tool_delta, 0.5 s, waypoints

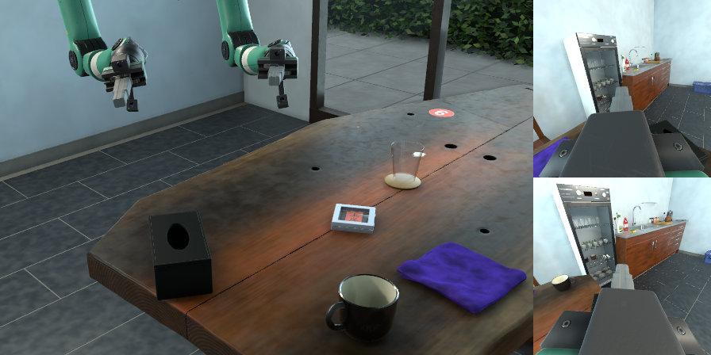R -272 352 1100, 12 11 -99, -98 16 -10, 0. L 14 324 1137, -7 -7 -100, -100 2 7, 0. Base. Camera 671, 0 42 91, 100 0 0

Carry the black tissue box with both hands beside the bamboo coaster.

R430501467505464492500 L408599508472446490501 B500500500
